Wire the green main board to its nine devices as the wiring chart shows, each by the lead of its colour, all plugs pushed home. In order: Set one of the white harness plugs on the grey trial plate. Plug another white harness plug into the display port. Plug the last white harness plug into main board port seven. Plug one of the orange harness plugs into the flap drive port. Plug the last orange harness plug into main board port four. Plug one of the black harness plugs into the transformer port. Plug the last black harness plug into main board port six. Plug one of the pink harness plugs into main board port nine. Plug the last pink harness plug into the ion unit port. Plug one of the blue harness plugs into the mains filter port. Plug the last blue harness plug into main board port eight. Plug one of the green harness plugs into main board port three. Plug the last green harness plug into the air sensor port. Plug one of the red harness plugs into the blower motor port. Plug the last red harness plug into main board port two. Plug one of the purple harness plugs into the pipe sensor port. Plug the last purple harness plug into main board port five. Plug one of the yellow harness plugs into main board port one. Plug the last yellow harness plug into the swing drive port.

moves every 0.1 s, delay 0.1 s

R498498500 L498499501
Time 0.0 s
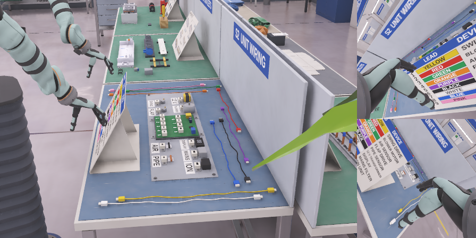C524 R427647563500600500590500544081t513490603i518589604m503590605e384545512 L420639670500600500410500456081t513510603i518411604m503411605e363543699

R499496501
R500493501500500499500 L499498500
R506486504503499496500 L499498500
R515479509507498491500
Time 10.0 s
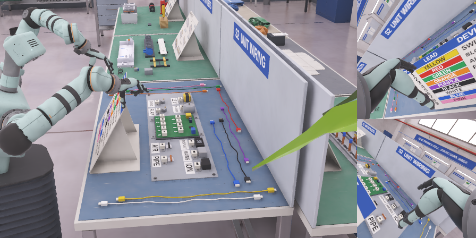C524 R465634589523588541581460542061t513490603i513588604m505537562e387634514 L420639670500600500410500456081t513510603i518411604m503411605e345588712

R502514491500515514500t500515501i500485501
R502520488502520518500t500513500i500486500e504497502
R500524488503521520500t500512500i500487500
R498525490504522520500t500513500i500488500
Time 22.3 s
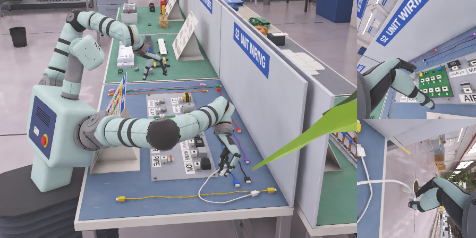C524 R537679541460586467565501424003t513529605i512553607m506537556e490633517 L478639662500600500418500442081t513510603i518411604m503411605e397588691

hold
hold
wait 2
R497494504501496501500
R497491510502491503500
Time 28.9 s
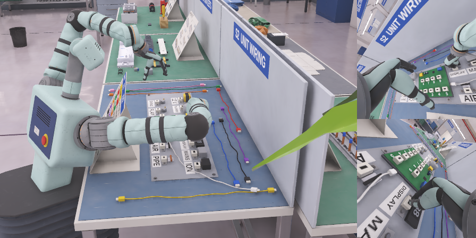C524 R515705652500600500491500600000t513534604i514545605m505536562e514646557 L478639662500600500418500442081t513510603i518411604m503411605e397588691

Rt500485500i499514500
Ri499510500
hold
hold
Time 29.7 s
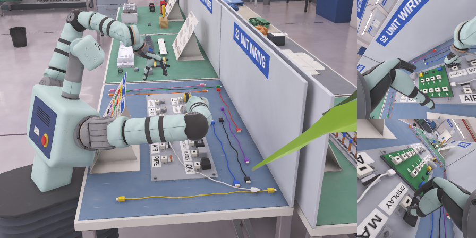C524 R515702651501600500493500600018t513518604i513561605m505536562e514645556 L478639662500600500418500442081t513510603i518411604m503411605e397588691

R519459467500515495500
R522461457499518491500
R523467451498519487500
R523475448496518483500
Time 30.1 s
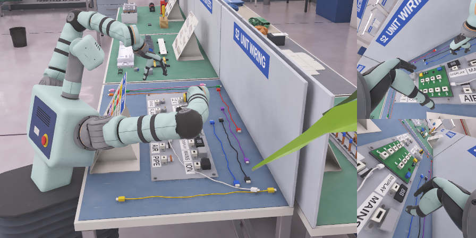C524 R525686635511599499515499599019t513518604i513561605m505536562e508637542 L478639662500600500418500442081t513510603i518411604m503411605e397588691

R522482446495516480500
R522490444494514478500
R522497442492512477500
R522505443491508478500
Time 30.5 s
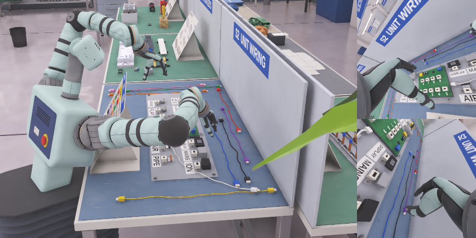C524 R536680611539591487537497593019t513518604i513561605m505536562e497634524 L478639662500600500418500442081t513510603i518411604m503411605e397588691

R523512444490505480500
R524520446489503483500
R525526450489501486500
R526532454490499490500
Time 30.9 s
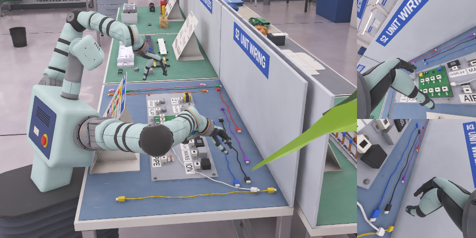C524 R548686586561574472543499590019t513518604i513561605m505536562e486634512 L478639662500600500418500442081t513510603i518411604m503411605e397588691

R527537458490497494500
R522535468492497497500
R515528481495497499500
R508517491
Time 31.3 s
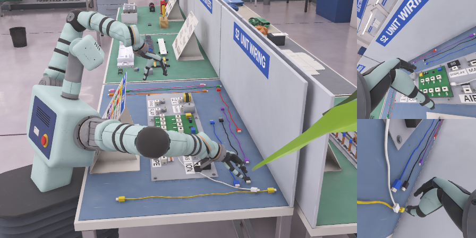C524 R559701570568565466540507592019t513518604i513561605m505536562e483635510 L478639662500600500418500442081t513510603i518411604m503411605e397588691

R503507497499500500500
hold
hold
hold
hold
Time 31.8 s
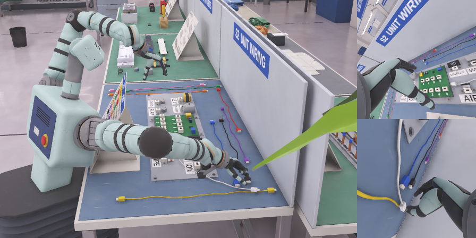C524 R561705568568565465539508592019t513518604i513561605m505536562e485636511 L478639662500600500418500442081t513510603i518411604m503411605e397588691

hold
R502501494499500499500
R506505489499500498500t500505500i500496500m500500499
R509509490t500501500i500499500m501500500
R509512493t500503500i500497500
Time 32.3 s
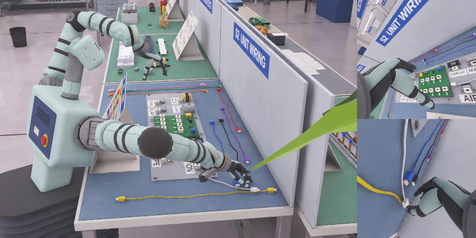C524 R563707566569564465539508592016t513519604i513559605m505536562e485636511 L478639662500600500418500442081t513510603i518411604m503411605e397588691

R507511495t500499500i500501500m500500501
R505506497
R501502499
hold
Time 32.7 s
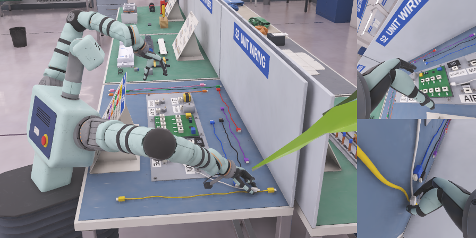C524 R566711564569564465539508592016t513520604i513559605m505536563e488638512 L478639662500600500418500442081t513510603i518411604m503411605e397588691

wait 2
Rt499502500i500498500
R499499500t499504500i500496500
Ri500496500
Rt500504500i500495500
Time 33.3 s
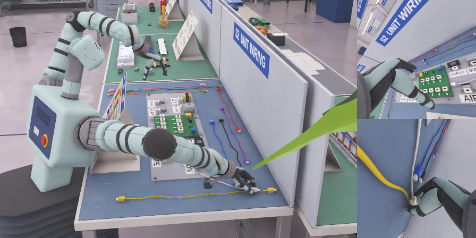C524 R566712564569563465539508592015t513521604i512559605m505536563e488638512 L478639662500600500418500442081t513510603i518411604m503411605e397588691

Rt501503500i501494500
Rt501503501i501494500
Rt500503500i501493499
Rt500504500i501492499
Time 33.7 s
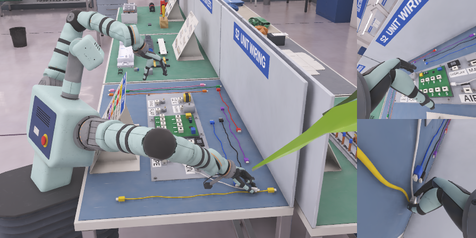C524 R566712564569563465539508592009t513525604i512556606m505536563e488638512 L478639662500600500418500442081t513510603i518411604m503411605e397588691

Rt500505500
Ri501493500
Rt500503499i501494498m500500499
Rt501507497i502490496m500500498
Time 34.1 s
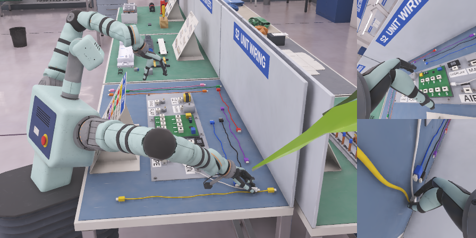C524 R566712564569563465539508592005t513527605i513553606m505536563e488638512 L478639662500600500418500442081t513510603i518411604m503411605e397588691

Rt501511496i502487495m500500497
Ri502488496
Ri502488496m500500497
hold
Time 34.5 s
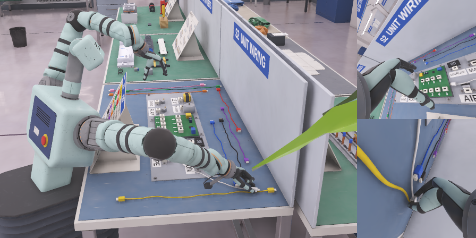C524 R566712564569563465539508592004t513528604i513552605m505537560e488638512 L478639662500600500418500442081t513510603i518411604m503411605e397588691

Rm500500497
R498497500
R496485503501499500500
R492471509502497499500t501509497i502490497m500500497
R483460521504494499500t500506498i501493498
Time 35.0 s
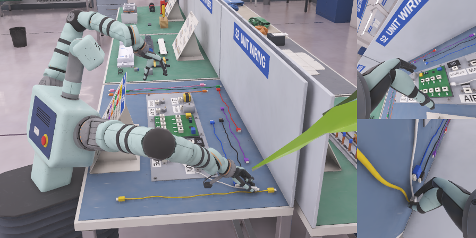C524 R566710564569564466538508592004t513528604i513551605m505537557e487637511 L478639662500600500418500442081t513510603i518411604m503411605e397588691

R475455532505492498500t500505499i501494499
R471457539505490499500t501507498i501493498m500501499
R469462544504489500500t501508498i501491498
R469468548503489501500t501510497i501490497m500501499
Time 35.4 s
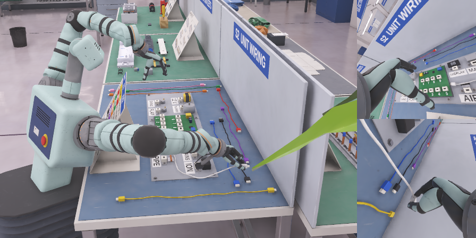C524 R558694574573564476530502595005t513527604i513552606m505537554e480633508 L478639662500600500418500442081t513510603i518411604m503411605e397588691

R468473551501490503500t501511497
R468479553498491506500t501512496i502489496m500500499
R468484555497493509500
R467492556496495513500t501510497i502490497e541507539
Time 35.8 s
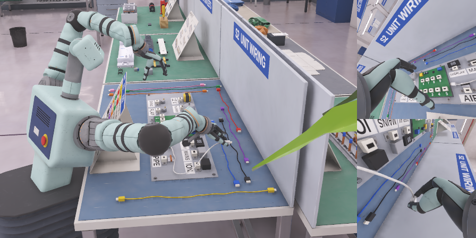C524 R545682596573567489515500599005t513527604i513551606m505538553e486634513 L478639662500600500418500442081t513510603i518411604m503411605e397588691

R467499556496496516500t501508497i501492497
R466505554497497520500t501507498i501493498
R465513552498497523500t501506498i501494498
R465519548500497526500t501508498i501493498m500500501
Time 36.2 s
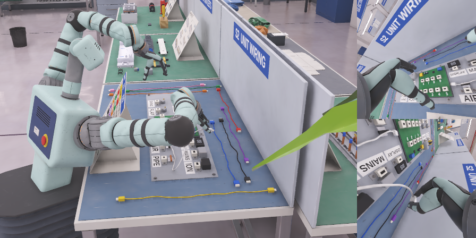C524 R528681623555583489506509599005t513527604i513551605m505538553e503636532 L478639662500600500418500442081t513510603i518411604m503411605e397588691

R466525544503496527500t501509498i501491498
R467531540506495527500t501510497i501490497m500501500
R470536535507495525500t501511497i502489496m500500499
R480533524506496518500i502488496e507524518
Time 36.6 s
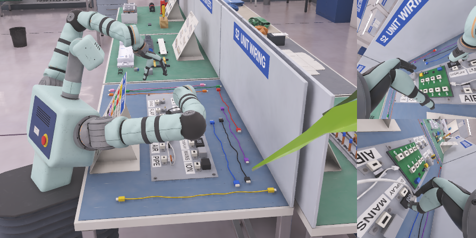C524 R512693643519598493496508600005t513528604i513552606m505538554e512643550 L478639662500600500418500442081t513510603i518411604m503411605e397588691

R490527514505497510500
R496516506503499504500
R498506501
R499500500501500501500t501508498i501492498
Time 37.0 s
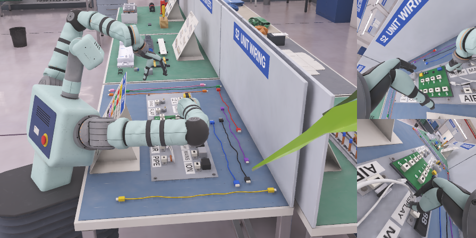C524 R506705651500600499491501600005t513528604i513551605m505538553e514651556 L478639662500600500418500442081t513510603i518411604m503411605e397587691

Rt500505499i500495499m500500501
Rm500500502
Rt501505498
Rm500500502
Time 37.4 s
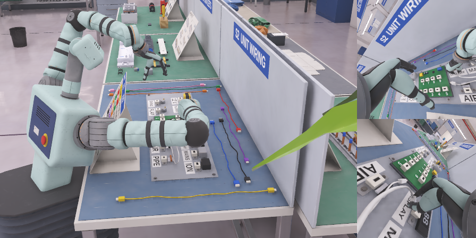C524 R506705651499600500491500600005t513527605i513552606m506538553e514651556 L478639662500600500418500442081t513510603i518411604m503411605e397587691

hold
hold
hold
hold
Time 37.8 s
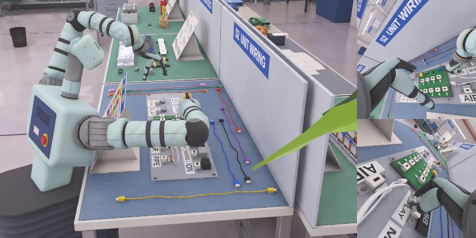C524 R506705651499600500491500600005t513527604i513552606m506538555e514651556 L478639662500600500418500442081t513510603i518411604m503411605e397587691

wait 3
R499500500500500499500
R500502500
R503501500
R507500501
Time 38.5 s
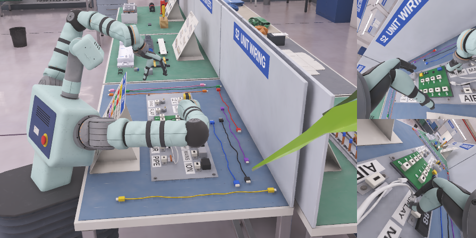C524 R506706651500600500491500600005t513527604i513552606m506538555e514652556 L478639662500600500418500442081t513510603i518411604m503411605e397587691

R507497501
R507494501
R507494501
R506496500500500499500
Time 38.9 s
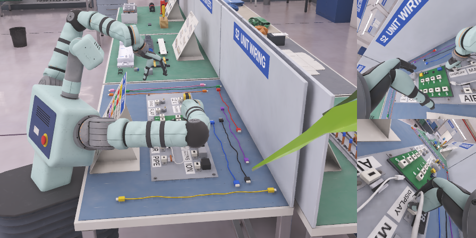C524 R510706652500600500491500600005t514527604i513552606m506538555e514652556 L478639662500600500418500442081t513510603i518411604m503411605e397587691

R505497500
R503498500
hold
R500498500
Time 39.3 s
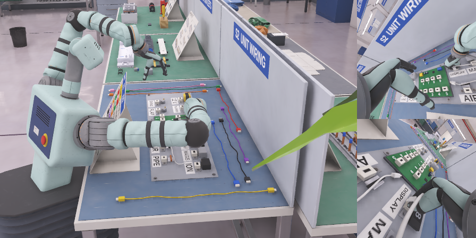C524 R513705652500600500491500600005t514527604i513552606m506538555e514652556 L478639662500600500418500442081t513510603i518411604m503411605e397587691

R500496500t499506499i501493498
R499494500t499505499i501494498
R499493500t499506499i501493498
R499494500t499506499
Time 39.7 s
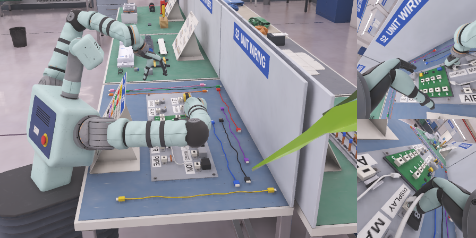C524 R513704652501600500491500600005t514527604i513552606m506538555e514651556 L478639662500600500418500442081t513510603i518411604m503411605e397587691

R502496501i501494498
R505497501
R504498501
R501498500
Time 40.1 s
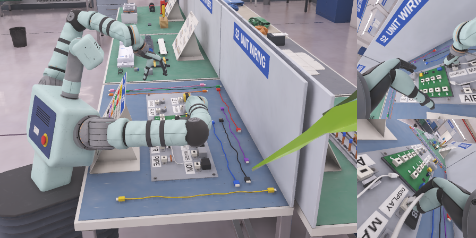C524 R514703652501600500491500600005t513527605i513551606m506538555e514651556 L478639662500600500418500442081t513510603i518411604m503411605e397587691

hold
hold
hold
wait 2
R498499500500502495500
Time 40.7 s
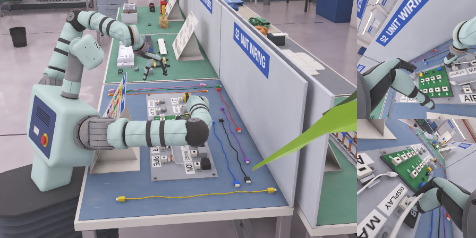C524 R515702652501600500491500600005t513527605i513552605m506538555e514651556 L478639662500600500418500442081t513510603i518411604m503411605e397587691

R496500500501503490500
R495500500501504487500
R496500500501504488500
R497500500501502493500
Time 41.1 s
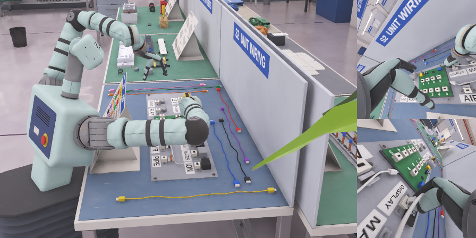C524 R514703652515599501496500600005t513527605i513551605m506538555e514650556 L478639662500600500418500442081t513510603i518411604m503411605e397587691

R498502500
R499502500
R499502500t501507498i501493498
Rt501508498i501492498
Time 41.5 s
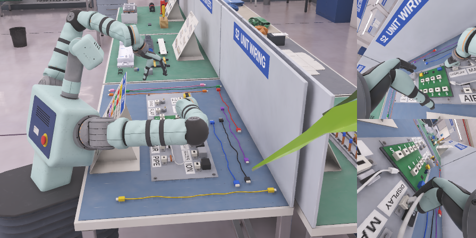C524 R514704652519598502497499600005t512527605i513551605m506538555e514650556 L478639662500600500418500442081t513510603i518411604m503411605e397587691

Rt501509497i501491497m500500499
Rt501510497i502490497
Rt501511497i502488497m500500498
R499501500t502516495i503484495m500500499
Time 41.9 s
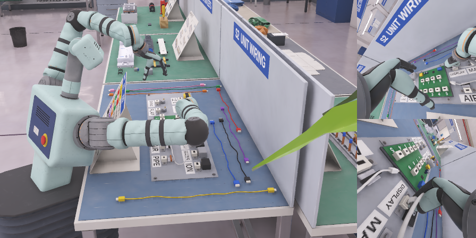C524 R514704652519598502497499600005t512527604i513551605m506538554e514650556 L478639662500600500418500442081t513510603i518411604m503411605e397587691

R500504500t504526489i505475488
R500506500499501500500t505535482i507467480
R500507500499505500500
R500507501500507500500m500500499
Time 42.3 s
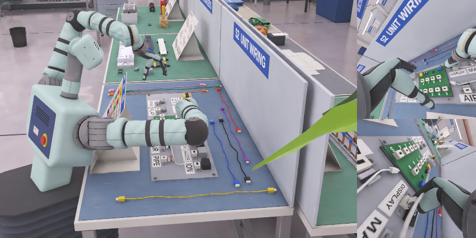C524 R514705652519598501498499600003t511528604i513549605m506538554e514650556 L478639662500600500418500442081t513510603i518411604m503411605e397587691

R499507500500501500500
R499507499499493500500t507535481i507468480
R500507498499489500500
R501507498500490501500
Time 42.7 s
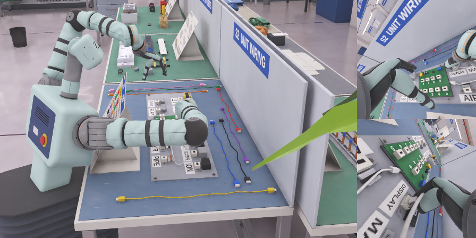C524 R514705652520598501496499600003t511528604i513549605m506538553e514651556 L478639662500600500418500442081t513510603i518411604m503411605e397587691

R502508499500498501500
R503507501499506500500
R501505501499508500500
R499506501500506500500
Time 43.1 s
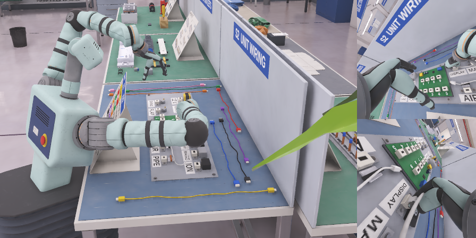C524 R515706652519598501496499600003t512528604i514549605m506538553e514651556 L478639662500600500418500442081t513510603i518411604m503411605e397588691

R499507500500501500500
R499507500499497500500
R500507500
R501508500499499501500
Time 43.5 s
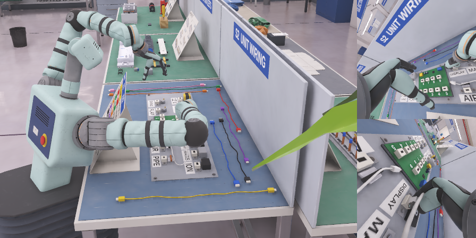C524 R514706652520598502497499600003t511528604i513549605m506538553e514651556 L478639662500600500418500442081t513510603i518411604m503411605e397588691

hold
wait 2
Lm500501500
Li498500500m500513500
Li497500500m500540488
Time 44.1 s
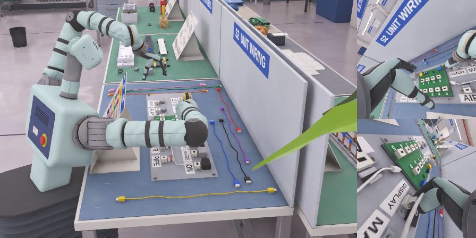C524 R514706652519598502497499600003t511528604i513549605m506538553e514652556 L478639662500600500418500442081t513510603i518411604m503411605e397588691

Li496500500m501547471
Li497500500m502537460
Li498500500m502517468
hold
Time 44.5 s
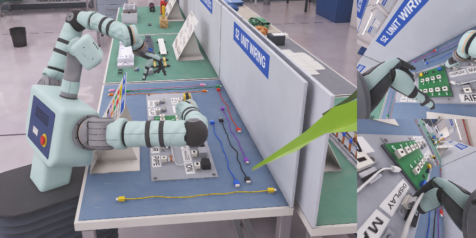C524 R514706652519598502497499600003t511528604i513549605m506538553e514652556 L478639662500600500418500442063t513510603i514411604m504459579e397588691

hold
Lm500500498
R500500500500500500500t505532484i506471483m500500501
R500501500t503517493i503485493m500499504
